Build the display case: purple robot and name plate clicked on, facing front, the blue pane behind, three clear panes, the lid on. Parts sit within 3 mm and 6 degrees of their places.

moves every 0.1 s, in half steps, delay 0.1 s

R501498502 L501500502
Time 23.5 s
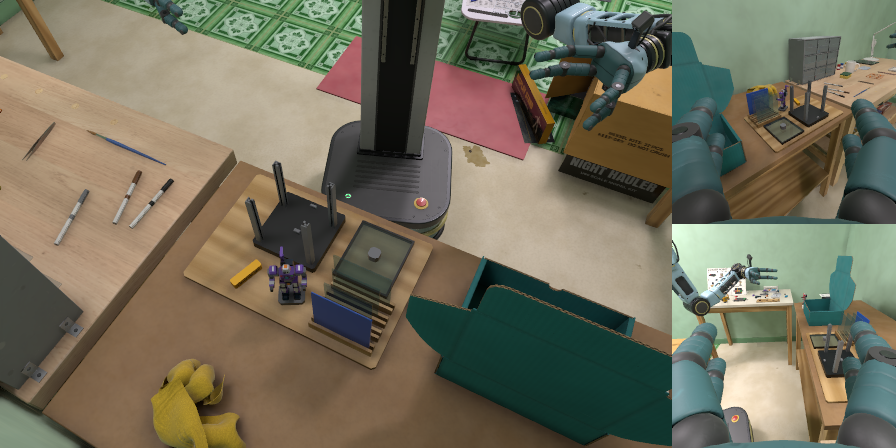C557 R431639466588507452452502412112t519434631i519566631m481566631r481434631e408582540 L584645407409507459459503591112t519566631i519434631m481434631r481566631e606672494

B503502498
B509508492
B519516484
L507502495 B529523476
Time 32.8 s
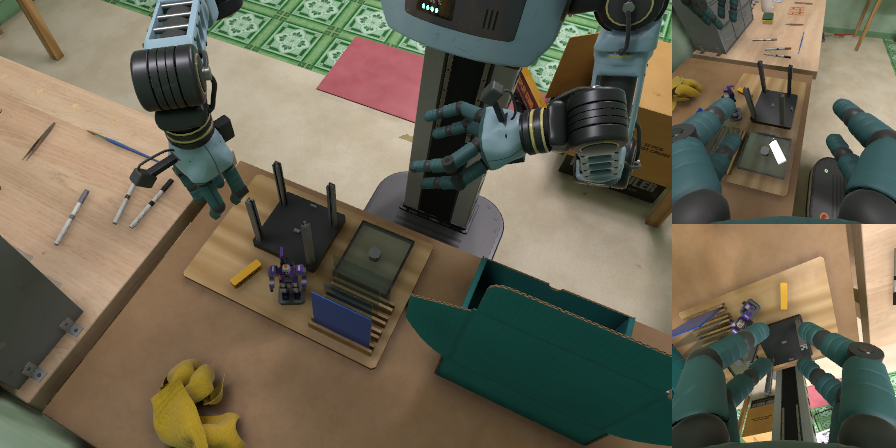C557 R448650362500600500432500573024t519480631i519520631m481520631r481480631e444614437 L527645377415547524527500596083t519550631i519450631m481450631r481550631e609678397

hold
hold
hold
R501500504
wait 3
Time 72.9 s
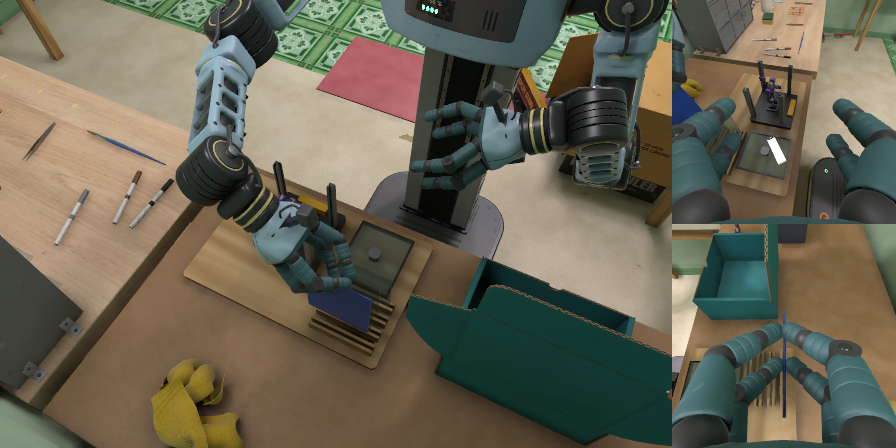C557 R491655331568564464453500412000t518492630i519505631m481508631r481493631e455629428 L527645377415547524527500596083t519550631i519450631m481450631r481550631e609678397

R476422540500500497500
R471448549
R466470559
R463486567e452504555
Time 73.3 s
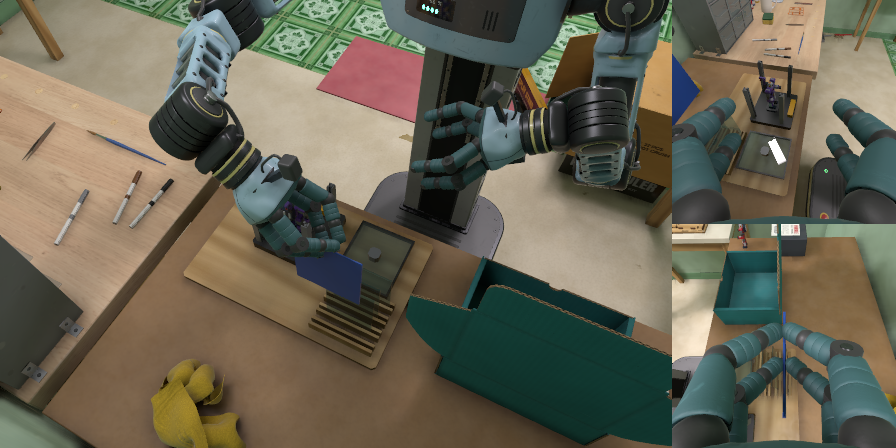C557 R487640337568564464453500412000t518492630i519505630m481508631r481493631e449624432 L527645377415547524527500596083t519550631i519450631m481450631r481550631e609678397

R460494572499500498500
R458498579
R456500581500500497500
R456500581500500497500
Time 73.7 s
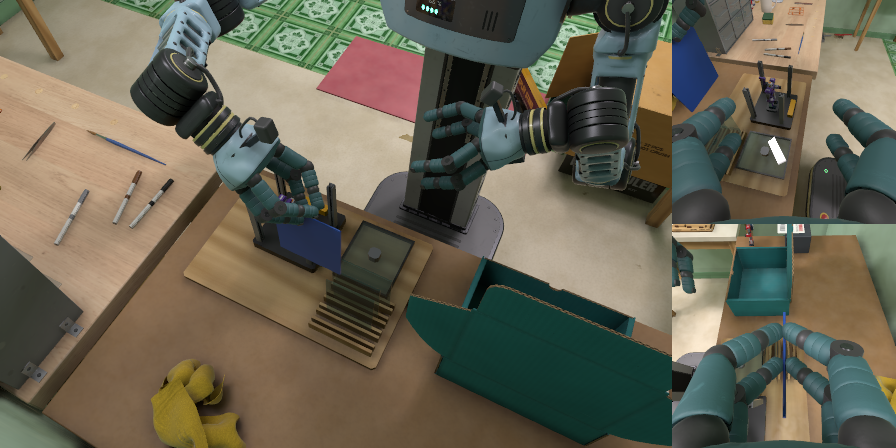C557 R480638349568563463452499412000t518492630i519505630m481508631r481493631e440625443 L527645377415547524527500596083t519550631i519450631m481450631r481550631e609678397

R458500579
R461502574499498498500
R463506567
R465510557500498497500
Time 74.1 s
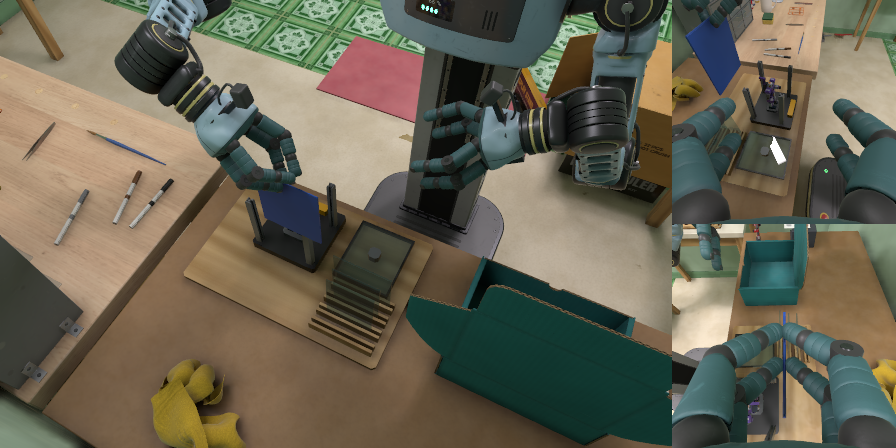C557 R473638362569562462452500412000t518492630i519505630m481508631r481493631e434627456 L527645377415547524527500596083t519550631i519450631m481450631r481550631e609678397

R468514549
R475516538
R483514529
R490510519500500500500
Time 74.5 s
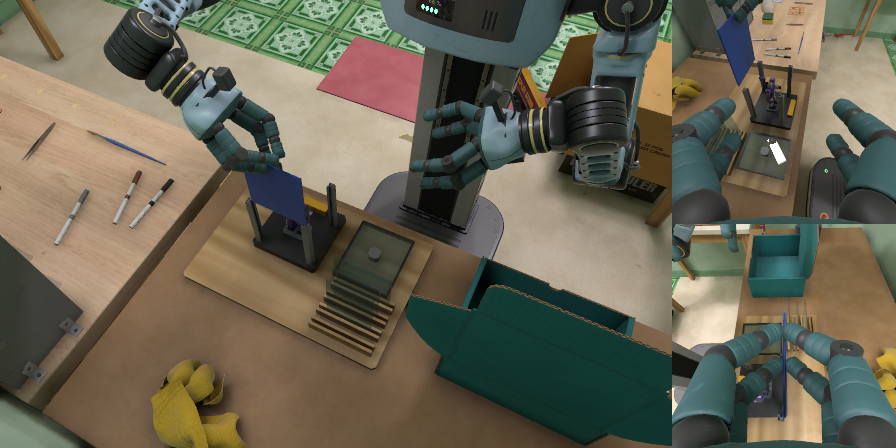C557 R467640371569561462452500412000t518492630i519505630m481508631r481493631e431628465 L527645377415547524527500596083t519550631i519450631m481450631r481550631e609678397

hold
hold
hold
hold
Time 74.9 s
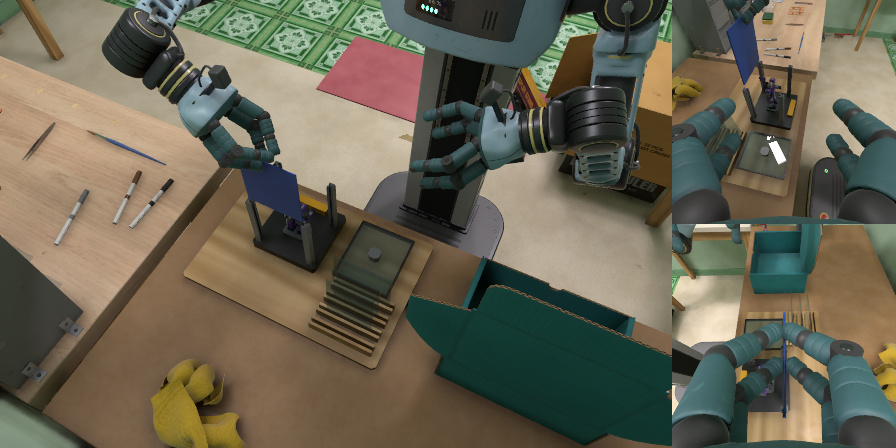C557 R465642373570561462452500412000t518492630i519505630m481508631r481493631e431629468 L527645377415547524527500596083t519550631i519450631m481450631r481550631e609678397

hold
hold
hold
hold
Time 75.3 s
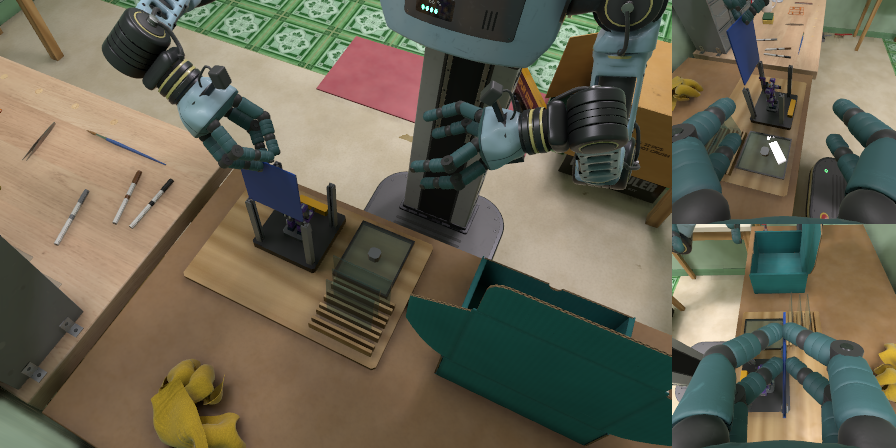C557 R465642373570561462452500412000t518492630i519505630m481508631r481493631e431629468 L527645377415547524527500596083t519550631i519450631m481450631r481550631e609678397

hold
hold
hold
hold
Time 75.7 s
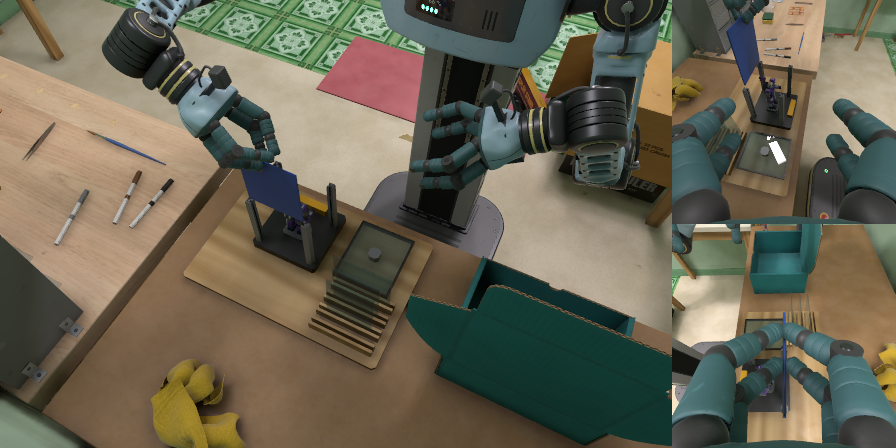C557 R465642373570561462452500412000t518492630i519505630m481508631r481493631e431629468 L527645377415547524527500596083t519550631i519450631m481450631r481550631e609678397

hold
hold
hold
hold
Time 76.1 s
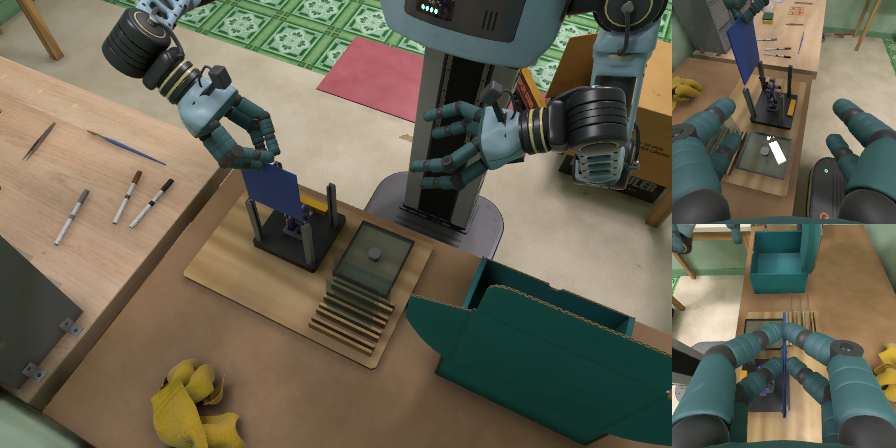C557 R465642373570561462452500412000t518492630i519505630m481508631r481493631e431629468 L527645377415547524527500596083t519550631i519450631m481450631r481550631e609678397

hold
R503502500
R503506500500498500500
R503510500
R503514500
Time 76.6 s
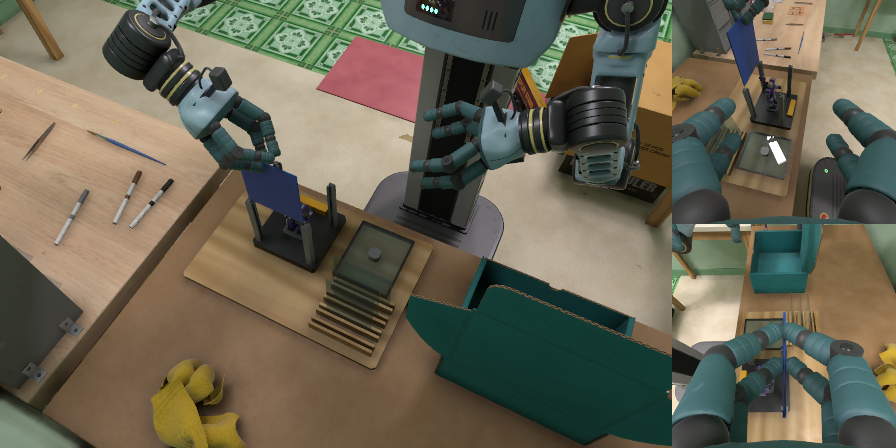C557 R465643373570561463453500412000t518492630i519505630m481508631r481493631e431629468 L527645377415547524527500596083t519550631i519450631m481450631r481550631e609678397

R501514502
R501510502
R501506502
hold
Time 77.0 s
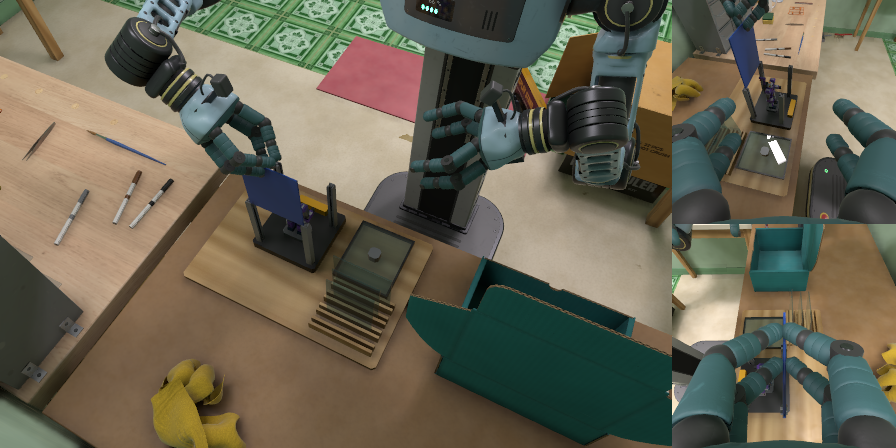C557 R465645373570561463453500412000t518492630i519505630m481508631r481493631e431630468 L527645377415547524527500596083t519550631i519450631m481450631r481550631e609678397

hold
hold
R503512503
R503528503
R503558503
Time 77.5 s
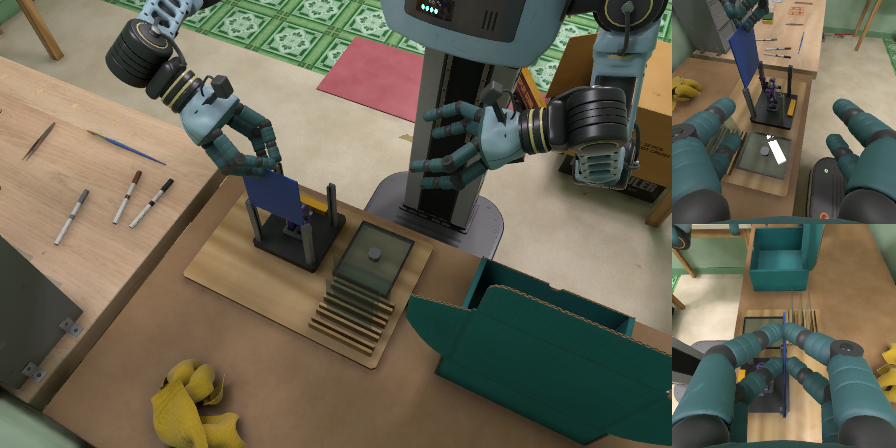C557 R465646373570561463453500412000t518492630i519505630m481508631r481493631e431630468 L527645377415547524527500596083t519550631i519450631m481450631r481550631e609678397

R501582502
R501600502e505526506
R501604502
R503594503
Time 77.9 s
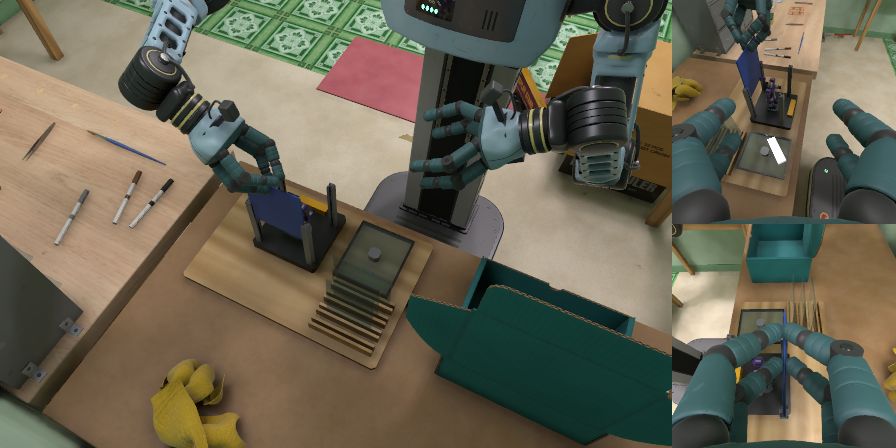C557 R465658373570561463453500412000t518492630i519505630m481508631r481493631e432634469 L527645377415547524527500596083t519550631i519450631m481450631r481550631e609678397

R503578503
R503556503
R501538502
hold
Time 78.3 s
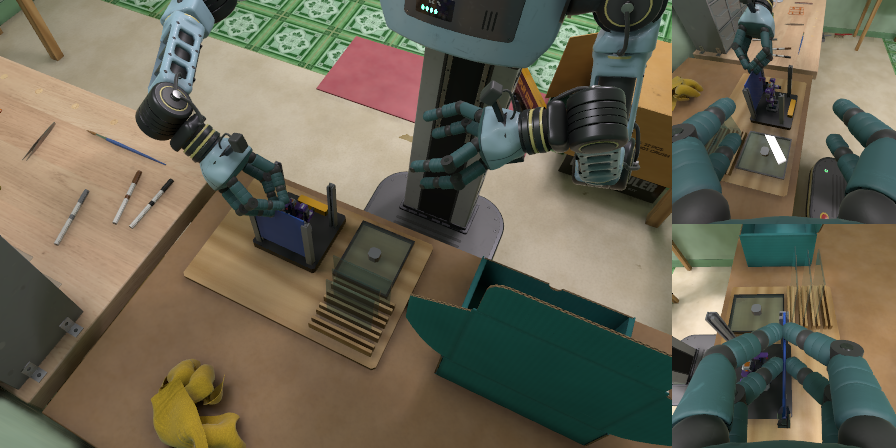C557 R466673373570561463453500412000t518492630i519505630m481508631r481493631e433638470 L527645377415547524527500596083t519550631i519450631m481450631r481550631e609678397

hold
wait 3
Rt500501500i500497499m500495498r500505498
Rt500498500i500502500m500500499r500500499
Rt500494501i500507501m500504500r500495500
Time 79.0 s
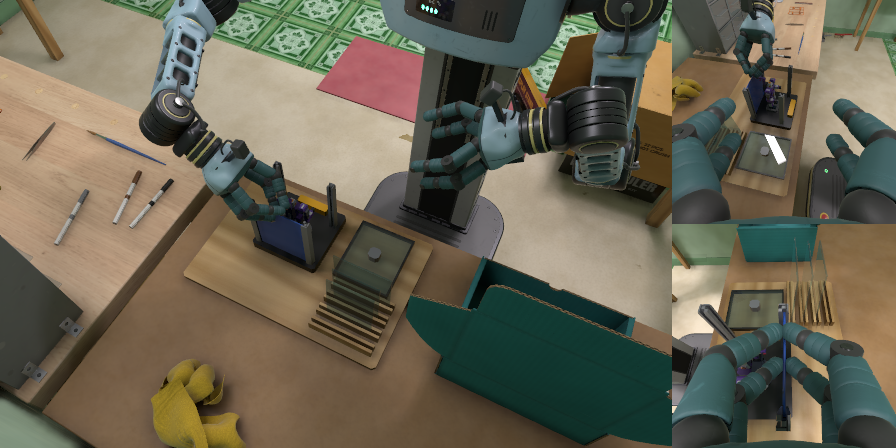C557 R465676373570561463453500412000t518492631i519506630m481508631r481492631e434639470 L527645377415547524527500596083t519550631i519450631m481450631r481550631e609678397

Rt500494501i500509501m500506500r500494500
Rm500506500r500494500
Rt500498500i500504500m500503500
Rr500499500
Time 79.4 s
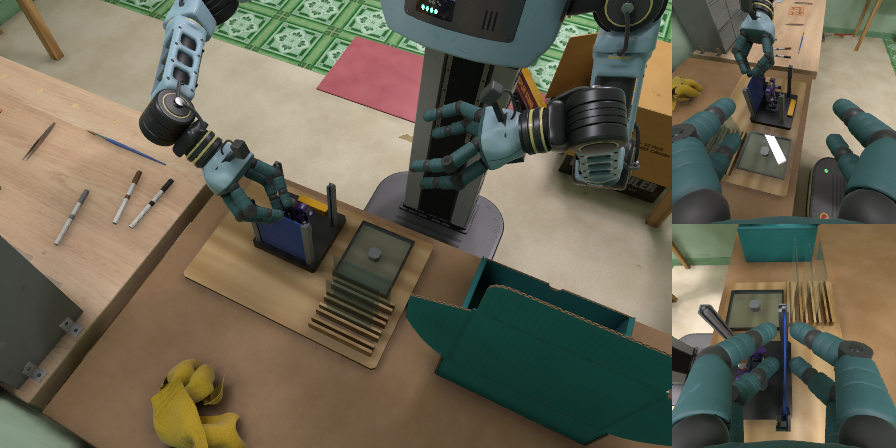C557 R465676373570561463453500412011t518486631i519514631m481514631r481487631e434639470 L527645377415547524527500596083t519550631i519450631m481450631r481550631e609678397

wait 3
R503482500
R506464500t500498500i500502500m500502500r500498500
R519450491
R537452478
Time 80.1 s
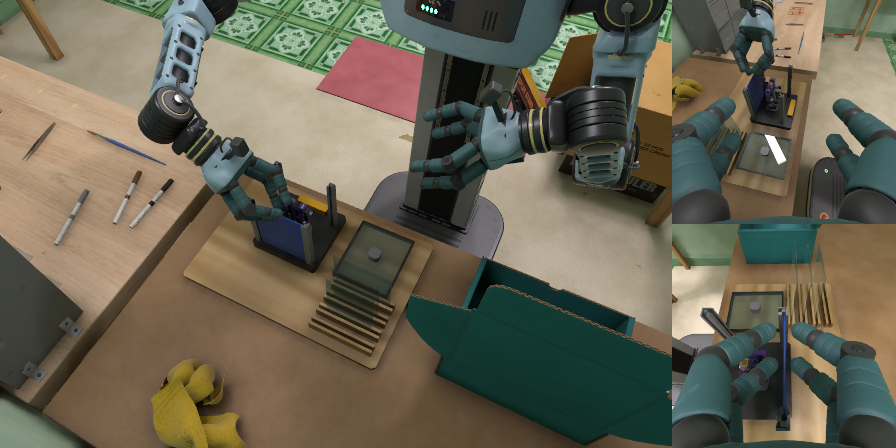C557 R466673373570561463453500412013t518485631i519515631m481514631r481486631e433638470 L527645377415547524527500596083t519550631i519450631m481450631r481550631e609678397

R568474459501500502500
R595498441
R609514431501500504500
R615518428
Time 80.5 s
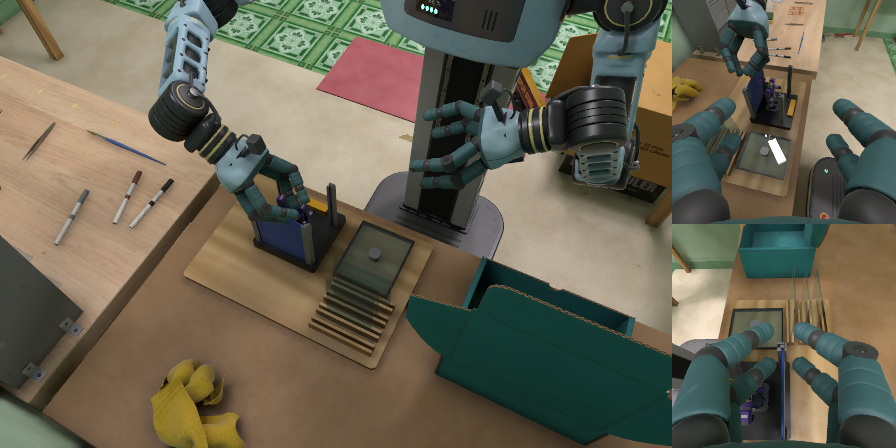C557 R475668367570562464453501412016t518484631i519516631m481516631r481484631e435638464 L527645378415547524527500596083t519550631i519450631m481450631r481550631e609678397

R615518428501500504500e540508415
R611520432
R590516445
R565512462500502503500
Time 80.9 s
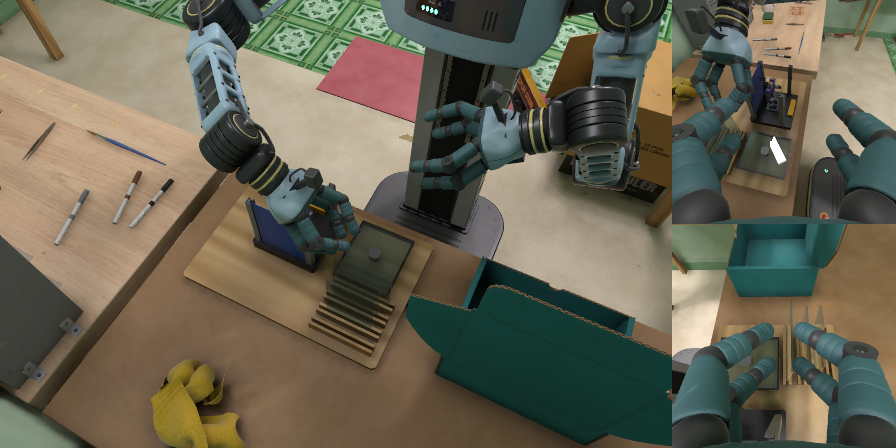C557 R495672354569564465454501411016t518484631i519516631m481516631r481484631e441640449 L527645377415547524527500596083t519550631i519450631m481450631r481550631e609678397

R535506480
hold
hold
hold
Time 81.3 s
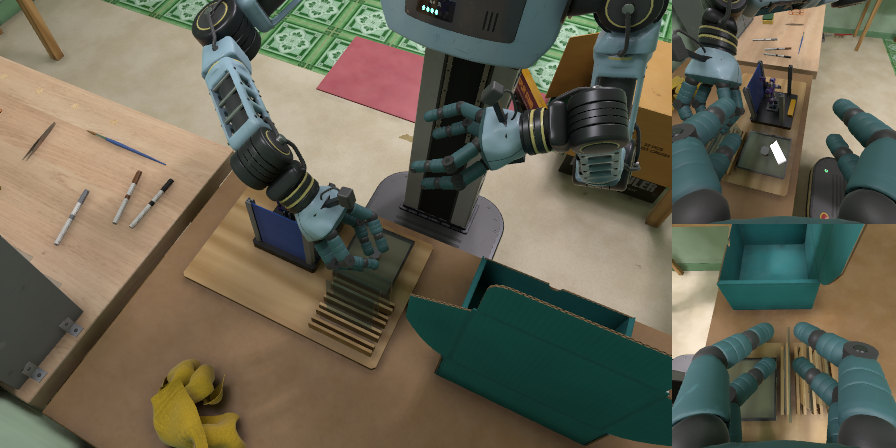C557 R503673349568565465453501412016t518484631i519516631m481516631r481484631e445641442 L527645377415547524527500596083t519550631i519450631m481450631r481550631e609679397

hold
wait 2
R501512502t500503499i500496499m500496499r500504499
R501524502t500507497i500489496m500489496r500511496
R500534503t500503499i500495498m500495498r500505498
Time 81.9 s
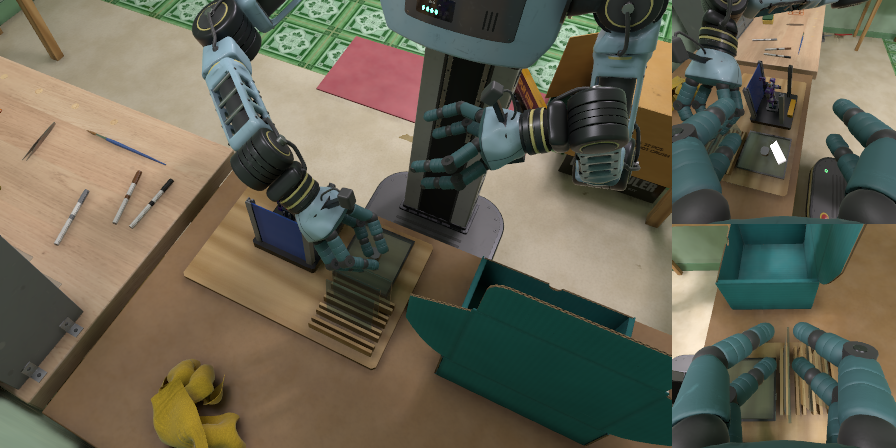C557 R503674349568565464453500412013t518485631i519515631m481514631r481486631e446641442 L527645377415547524527500596083t519550631i519450631m481450631r481550631e609679397

R500532503t500499501i500501501m500502501r500498501
R500522503i500505502
hold
hold
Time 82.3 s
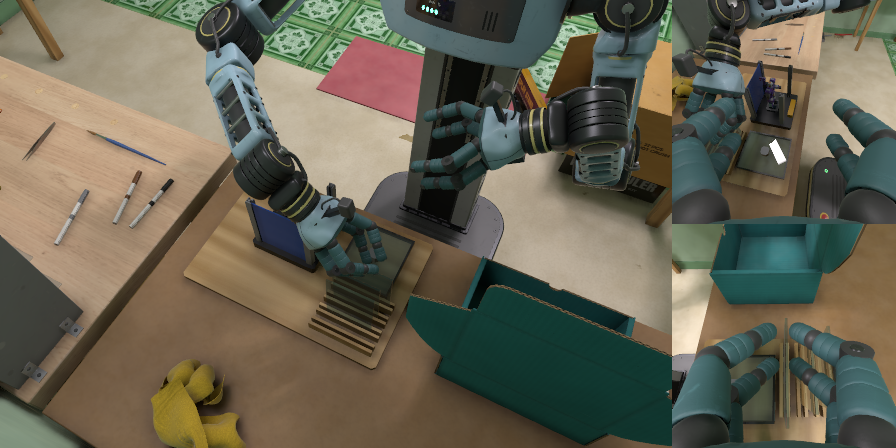C557 R503679349568564464453500412011t518486631i519513630m481513631r481487631e446643443 L527645377415547524527500596083t519550631i519450631m481450631r481550631e609679397

Rt500505500i500496500m500495500r500505500
Rm500495500
Rt500505500i500496500m500495500r500506500
Rt500505500i500496500m500495500r500505500
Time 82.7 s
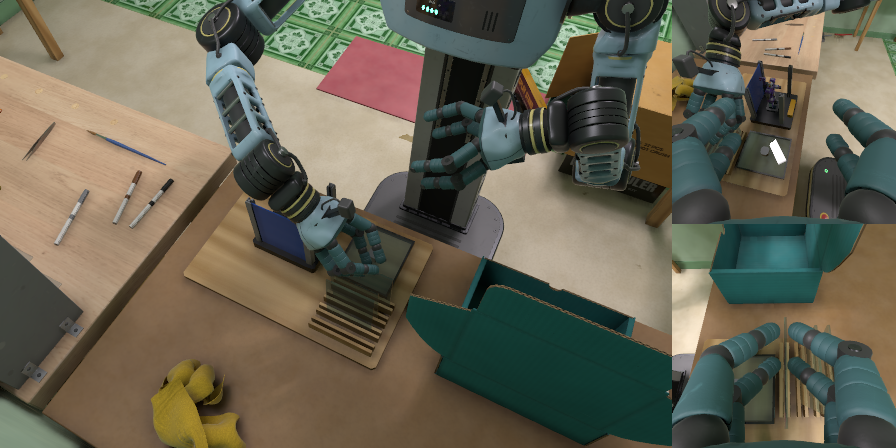C557 R503680349568565464453500412005t518490631i519511631m481510631r481490631e446643443 L527645377415547524527500596083t519550631i519450631m481450631r481550631e609679397

Rt500505500i500496500m500495500r500505500
Ri500496501m500499500r500501500
Rt500503500i500496500
R503500503t500504498i500495498m500493497r500508497
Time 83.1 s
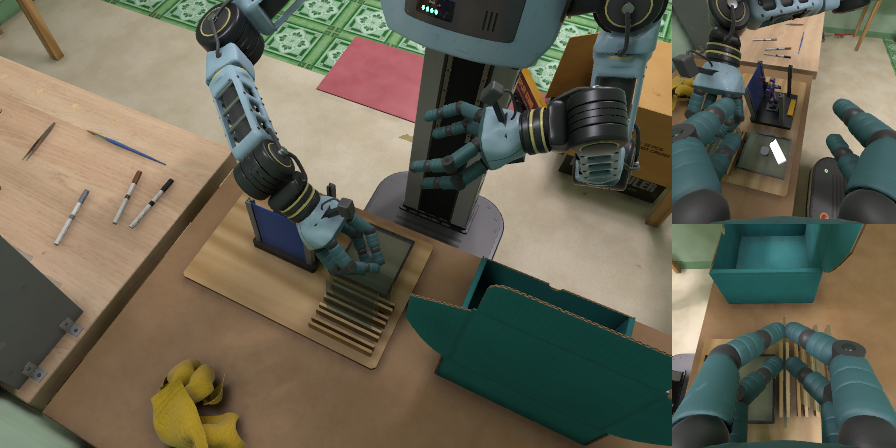C557 R503680349568565464453500412000t518494632i519508632m481509632r481492632e446643443 L527645377415547524527500596083t519550631i519450631m481450631r481550631e609679397

Ri500495496m500491496r500509496
Rt500503498i500496497m500493497r500507497
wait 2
R501486502
R501468502
R498436501
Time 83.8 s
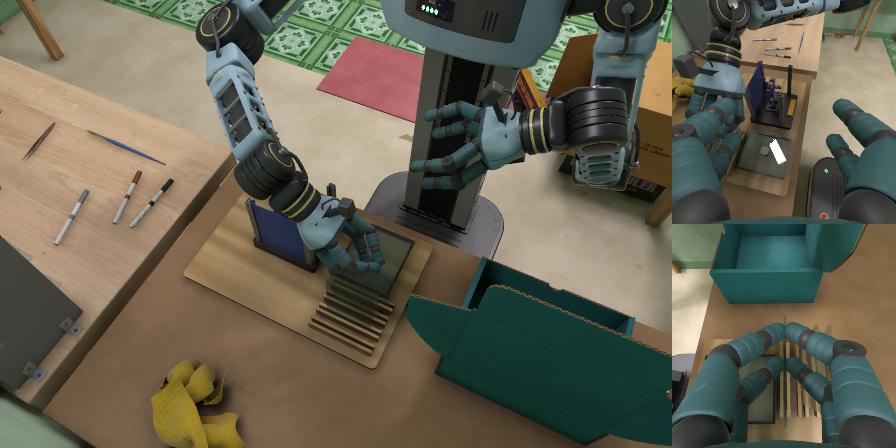C557 R503679349568565464453500412000t518495631i519508631m481508631r481493632e446643443 L527645377415547524527500596083t519550631i519450631m481450631r481550631e609679397

R500410503
R500390503
R501378504
R495376510t500502499i500497499
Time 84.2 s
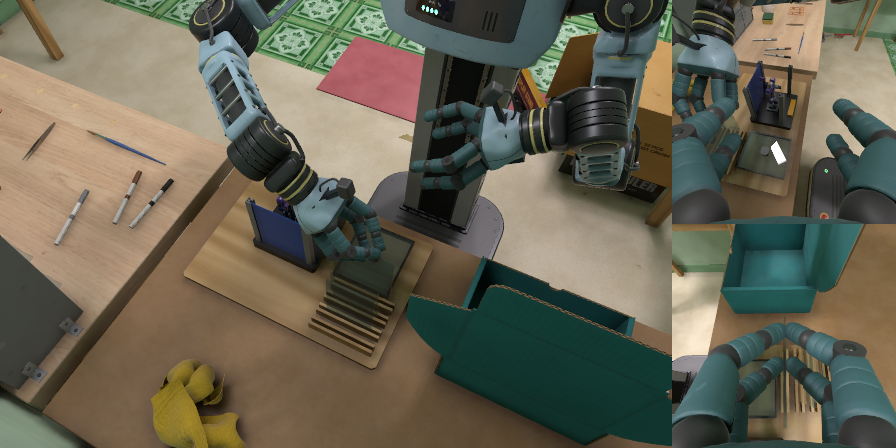C557 R503666349567565464453500412000t518495631i519508631m481508631r481493632e444638442 L527645377415547524527500596083t519550631i519450631m481450631r481550631e609679397

R490380516
R483398529
R478422538
R473448551
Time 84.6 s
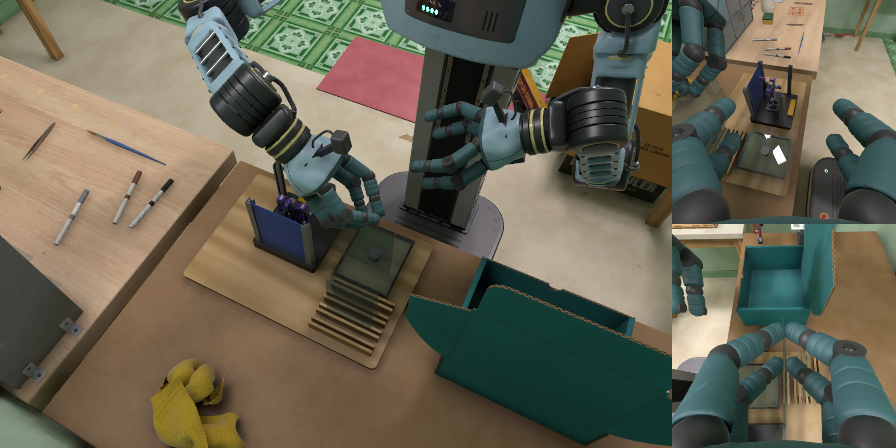C557 R501646351567565464453500412000t518495631i519508631m481508631r481493632e442630442 L527645377415547524527500596083t519550631i519450631m481450631r481550631e609679397

R468470557
R466486567
R462496575
R462500581e468496579
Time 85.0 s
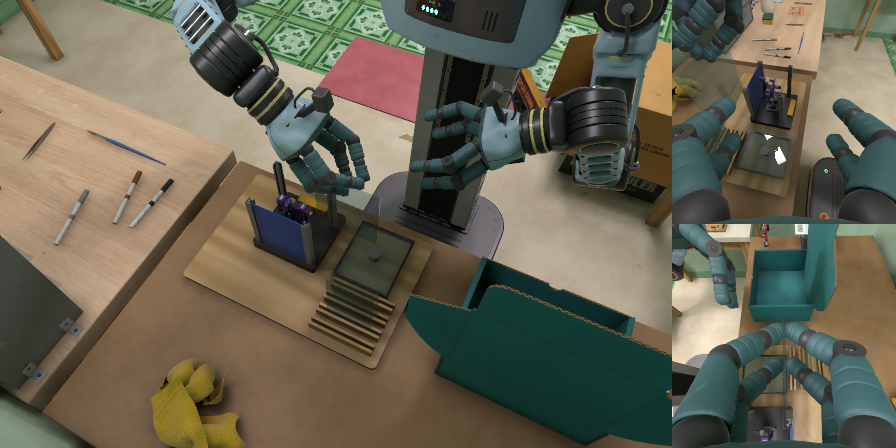C557 R496639360567564464453500412000t518495631i519508631m481508631r481493632e437628450 L527645377415547524527500596083t519550631i519450631m481450631r481550631e609679397

R459500584
R459500584
R461502582
R462504575
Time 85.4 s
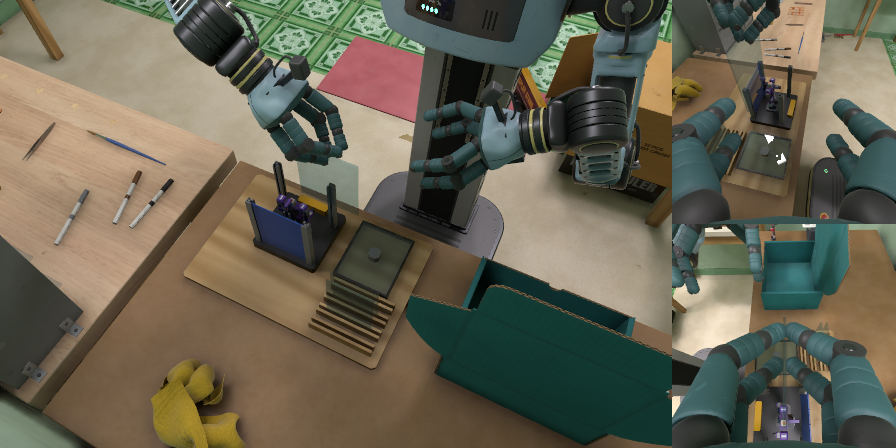C557 R489638374567564463452500412000t518495631i519508631m481508631r481493632e432627464 L527645377415547524527500596083t519550631i519450631m481450631r481550631e609678397

R464506569
R469510559
R473514551
R478516538
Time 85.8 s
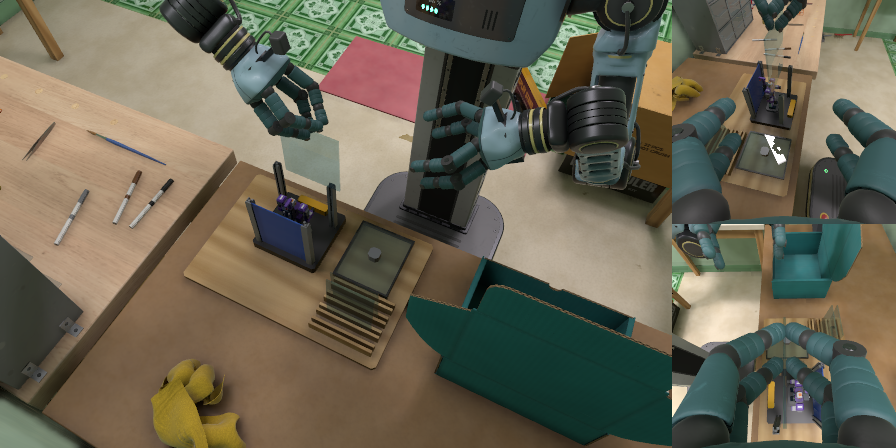C557 R482639387567564464453500412000t518495631i519508631m481508631r481493632e430626478 L527645377415547524527500596083t519550631i519450631m481450631r481550631e609678397

R483516529
R489510518
hold
hold
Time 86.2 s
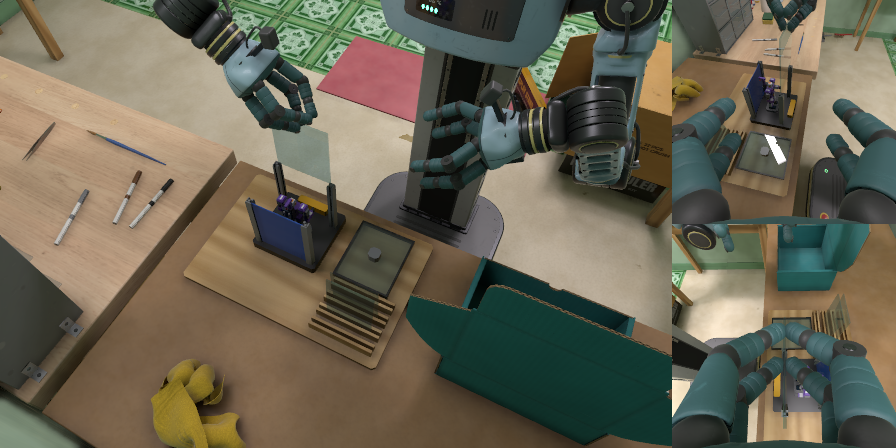C557 R478642392568564464453500412000t518495631i519508631m481508631r481493632e430625485 L527645378415547524527500596083t519550631i519450631m481450631r481550631e609678397

hold
hold
hold
hold
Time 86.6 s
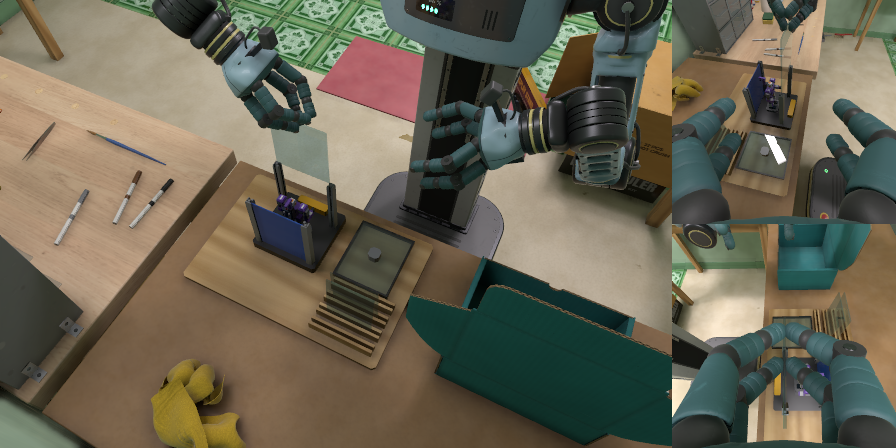C557 R478642392568564464453500412000t518495631i519508631m481508631r481493632e430625486 L527645377415547524527500596083t519550631i519450631m481450631r481550631e609678397

hold
hold
hold
hold
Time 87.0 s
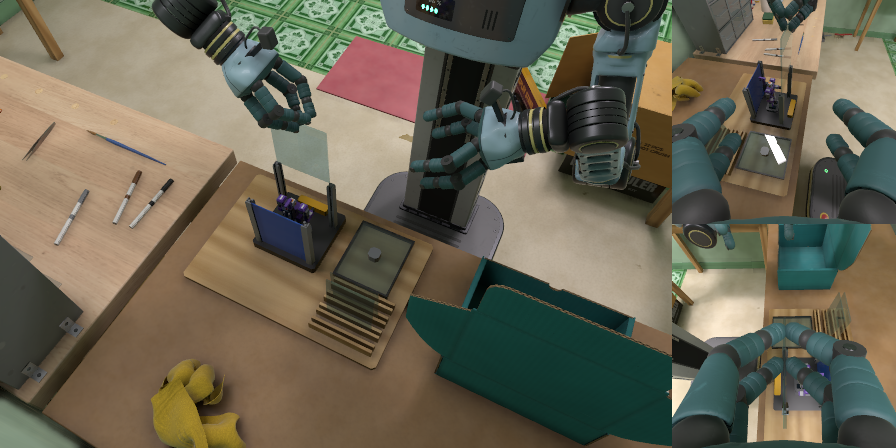C557 R478642392568564464453500412000t518495631i519508631m481508631r481493632e430625486 L527645377415547524527500596083t519550631i519450631m481450631r481550631e609678397

hold
R501502502
R501506502
R501510502
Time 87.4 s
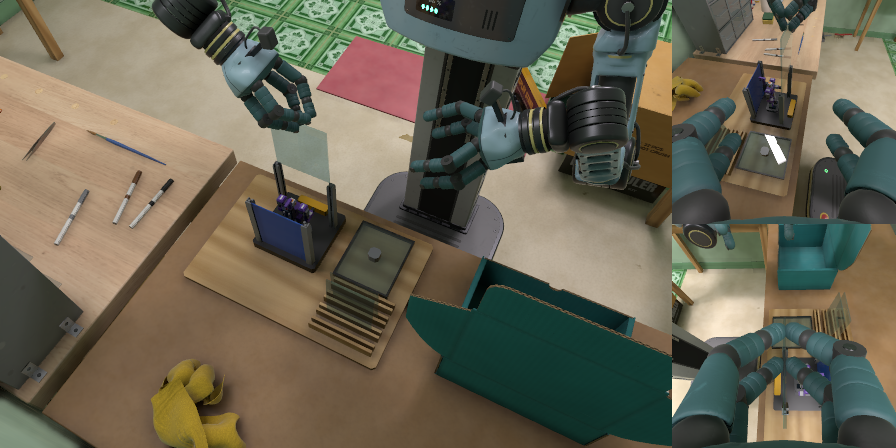C557 R478642392568564464453500412000t518495631i519508631m481508631r481493632e430625486 L527645377415547524527500596083t519550631i519450631m481450631r481550631e609678397

R501514502
R503512503
R503510503
hold
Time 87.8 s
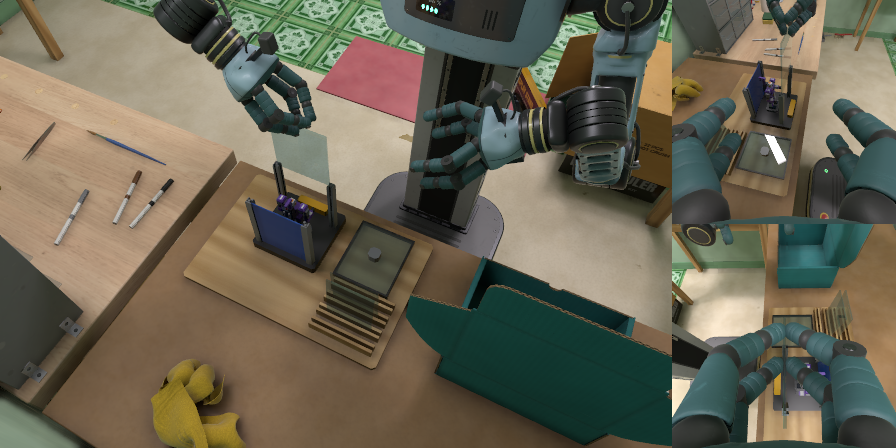C557 R478644392568564464453500412000t518495631i519508631m481508631r481493632e430625486 L527645377415547524527500596083t519550631i519450631m481450631r481550631e609678397

R503502500t500501499
hold
hold
Rt500502499
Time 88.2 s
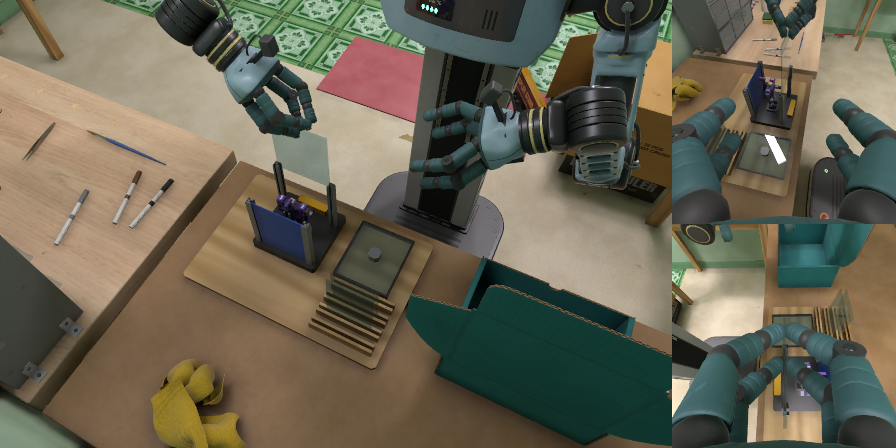C557 R478645392568564464453500412000t518494630i519508631m481508631r481493632e430625486 L527645377415547524527500596083t519550631i519450631m481450631r481550631e609678397

R501500502
R501512502
R501528502
R503558503
R503582503
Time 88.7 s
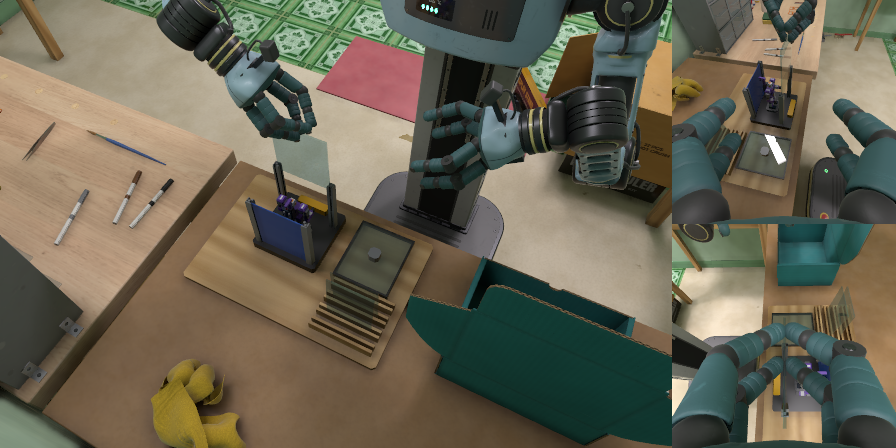C557 R478648392568564464453500412000t518494630i519508631m481508631r481493632e430626487 L527645377415547524527500596083t519550631i519450631m481450631r481550631e609678397

R504598502
R503604500
R501594502
R501580502
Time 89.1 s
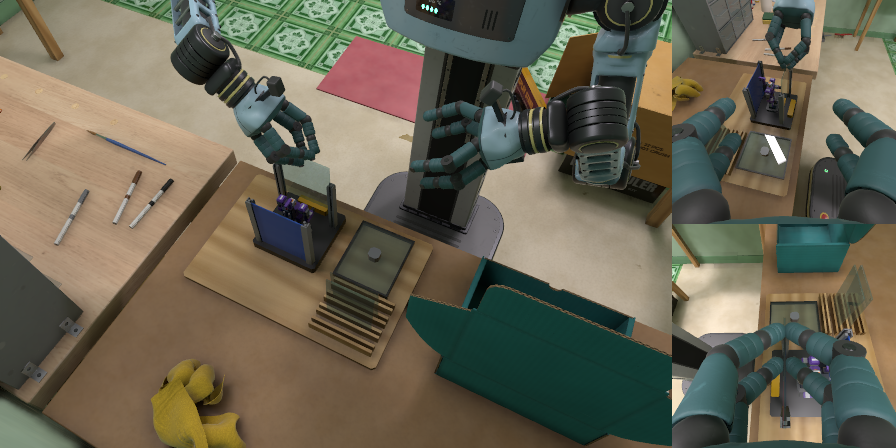C557 R478665392568564464453501412000t518494630i519508631m481508631r481493632e431629488 L527645377415547524527500596083t519550631i519450631m481450631r481550631e609678397

R503556503t500503499i500496498
R503538503
R501518502
hold
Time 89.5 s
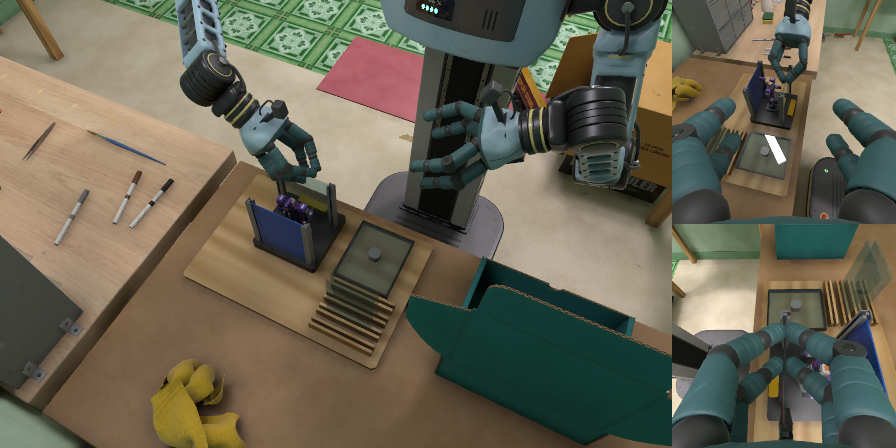C557 R478675393568564464453500412000t518495630i519507630m481508631r481493632e431633488 L527645377415547524527500596083t519550631i519450631m481450631r481550631e609678397

Rt500502499
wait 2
Rt500501500i500498499m500495498r500505498
Rt500497500i500502500m500499499r500500499
Rt500493500i500506500m500504499r500495499
Rt500492501i500506501m500506500r500494500
Rt500494501m500506500r500494500
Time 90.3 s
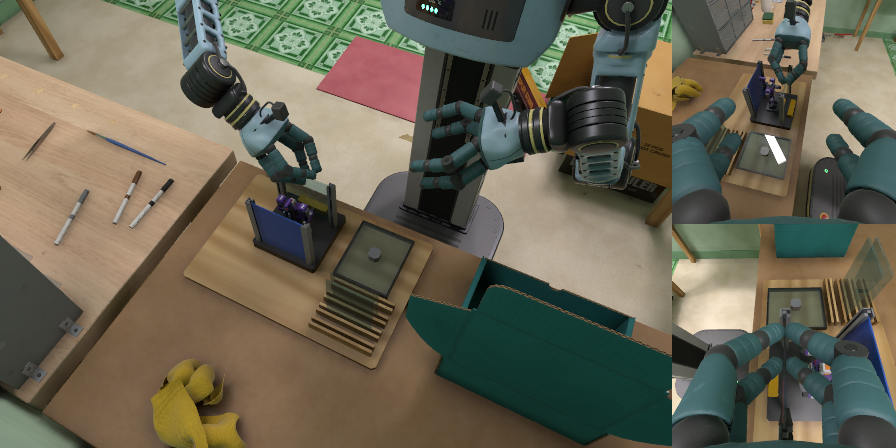C557 R478676392568564464453500412001t518492630i519509630m481509631r481491631e431633488 L527645377415547524527500596083t519550631i519450631m481450631r481550631e609678397

Rm500504500r500496500
Rt500499500m500501500r500498500
hold
hold
R503482500
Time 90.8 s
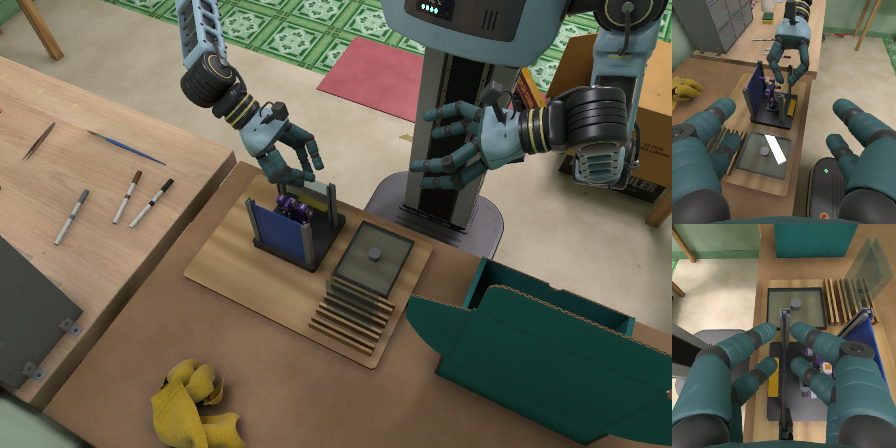C557 R478676392568564464453500412012t518486631i519514631m481514631r481486631e431633488 L527645377415547524527500596083t519550631i519450631m481450631r481550631e609678397

R504466499t500498500i500502500m500502500r500498500
R508450485e495490483
R518450466i500502500e495498461
R530468434
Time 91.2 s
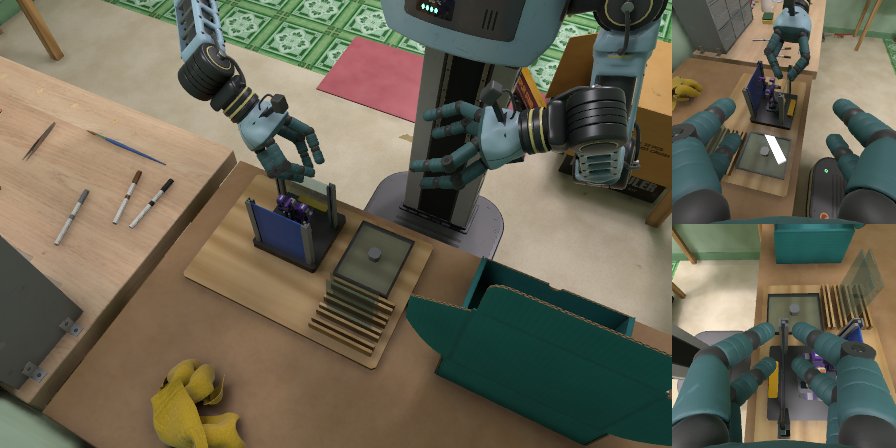C557 R479670391567565464453500412015t518484631i519515631m481515631r481484631e431632487 L527645378415547524527500596083t519550631i519450631m481450631r481550631e609678397

R543492406
R551510389
R555516380
R555516380
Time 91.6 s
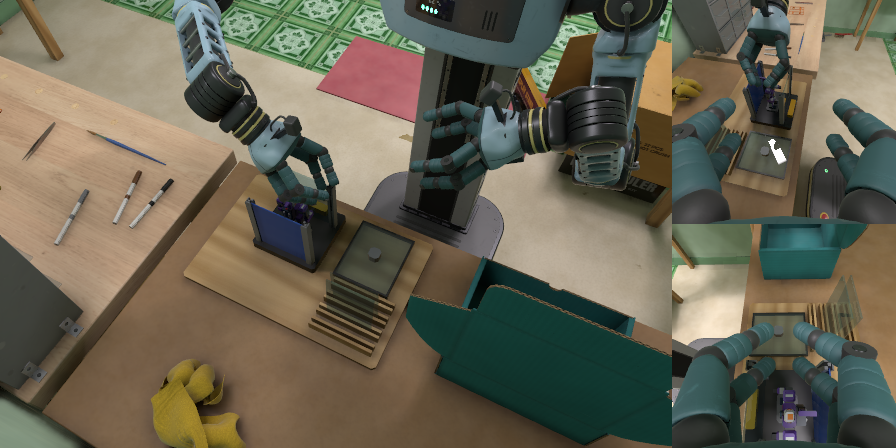C557 R486669375568564465454501411016t518484631i519516631m481516631r481484631e432636472 L527645377415547524527500596083t519550631i519450631m481450631r481550631e609678397

R555516380
R554516383
R551516389
R543514409
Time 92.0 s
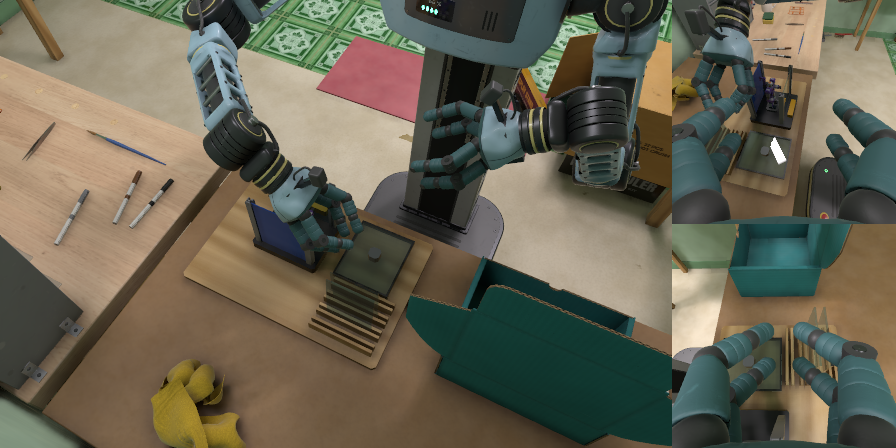C557 R495671354568564465454501411016t518484631i519516631m481516631r481484631e440640450 L527645377415547524527500596083t519550631i519450631m481450631r481550631e609678397

R531510435
R518504466496502501500
hold
hold
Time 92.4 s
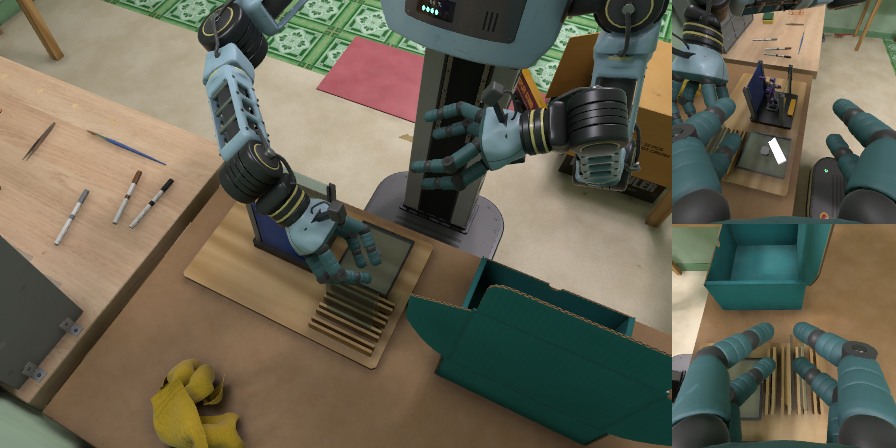C557 R500673343568564465453500411016t518484631i519516631m481516631r481484631e449641438 L527645377415547524527500596083t519550631i519450631m481450631r481550631e609678397

hold
R498500501500500500500
hold
hold
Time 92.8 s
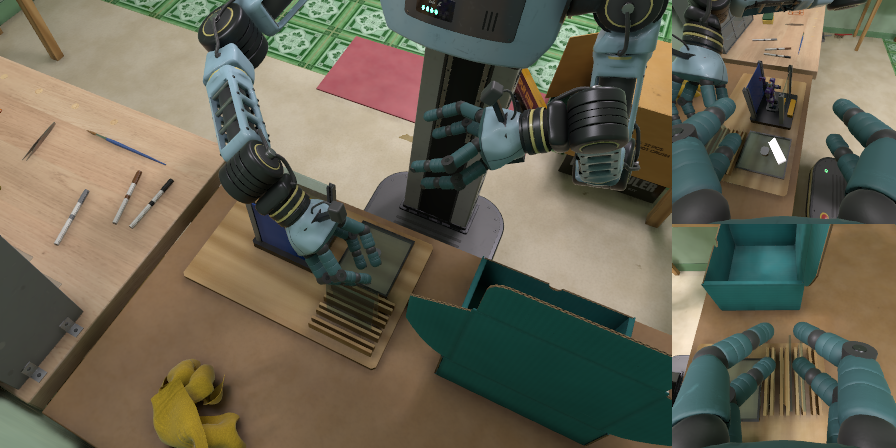C557 R500673343568564464453500412016t518484631i519516631m481516631r481484631e449641438 L527645377415547524527500596083t519550631i519450631m481450631r481550631e609679397

R501512502t500501500i500498500m500499500r500501500
R501524502t500505499i500493498m500493498r500507498
R500534503t500501500i500499500m500499500r500501500
R500534503r500501500
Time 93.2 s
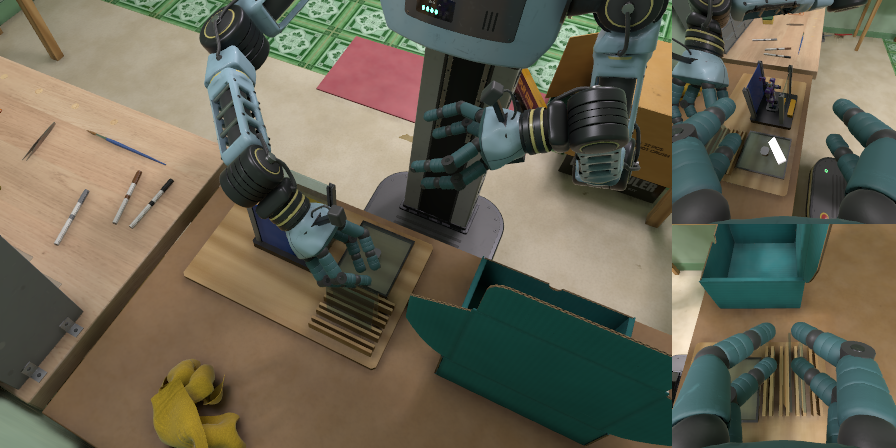C557 R500676343568564464453500412010t518486631i519513631m481513630r481487631e449641438 L527645377415547524527500596083t519550631i519450631m481450631r481550631e609679397

R500524503m500502501
hold
Rr500499500
Rt500505500i500495500m500495500r500505500
